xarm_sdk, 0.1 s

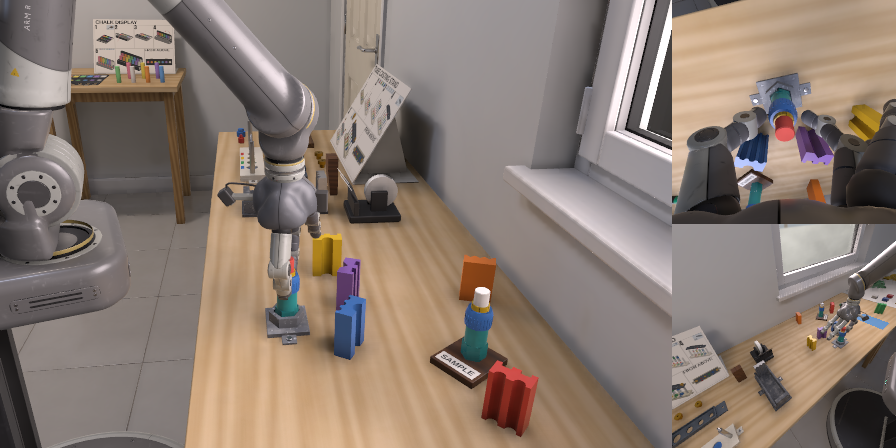R 401 -142 96, 3 5 -100, 50 86 6, 47, tips 0 -36 175, 30 125 157, 0 34 178, -30 125 157. Base. Camera 125 -912 557, 39 82 -41, 91 -42 2
arm.set_servo_cartesian([400.9, -142.3, 96.0, 176.4, 0.0, 150.1])
arm.set_gripper_position(265)
arm.move_thumb(0.0, -36.4, 175.3)
arm.move_index(30.3, 124.8, 156.6)
arm.move_middle(0.0, 34.3, 178.1)
arm.move_ring(-30.3, 124.7, 156.7)
base.move(0.0, 0.0, 0.0)

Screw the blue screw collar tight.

arm.set_servo_cartesian([401.0, -142.5, 95.9, 176.5, 0.0, 153.9])
arm.move_thumb(0.0, -36.3, 175.3)
arm.move_index(30.3, 124.8, 156.5)
arm.move_middle(0.0, 33.8, 178.0)
arm.move_ring(-30.3, 124.2, 157.1)
